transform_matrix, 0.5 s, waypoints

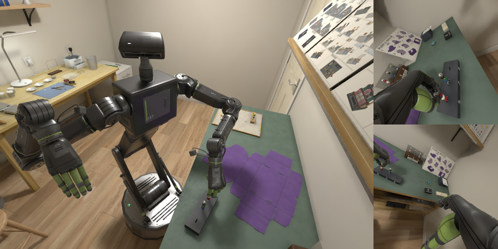R 256 -441 342, 0 0 -100, 100 0 0, 96, tips 15 -12 123, 21 106 124, 4 106 125, -13 107 122, -28 104 102. L 500 -28 89, 1 0 -100, -73 68 -1, 2, tips 14 -39 123, 24 -57 125, 5 -56 125, -10 -43 56, -22 -42 51. Base. Camera 724 -485 835, -53 60 -60, 72 69 6
right matrix: 0.000 1.000 -0.002 0.256 1.000 0.000 0.002 -0.441 0.002 -0.002 -1.000 0.342; gripper: 0.096; thumb: 0.015 -0.012 0.123; index: 0.021 0.106 0.124; middle: 0.004 0.106 0.125; ring: -0.013 0.107 0.122; little: -0.028 0.104 0.102
left matrix: -0.680 -0.734 0.012 0.500 -0.734 0.680 0.005 -0.028 -0.012 -0.005 -1.000 0.089; gripper: 0.002; thumb: 0.014 -0.039 0.123; index: 0.024 -0.057 0.125; middle: 0.005 -0.056 0.125; ring: -0.010 -0.043 0.056; little: -0.022 -0.042 0.051
base: 0.000 0.000 0.000

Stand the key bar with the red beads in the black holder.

right matrix: 0.000 1.000 -0.002 0.256 1.000 0.000 0.002 -0.441 0.002 -0.002 -1.000 0.341
left matrix: 0.217 -0.976 0.009 0.501 -0.976 -0.217 0.000 -0.028 0.002 -0.008 -1.000 0.096; gripper: 0.013; thumb: 0.014 -0.033 0.124; index: 0.024 -0.063 0.126; middle: 0.005 -0.061 0.125; ring: -0.010 -0.042 0.056; little: -0.021 -0.041 0.052
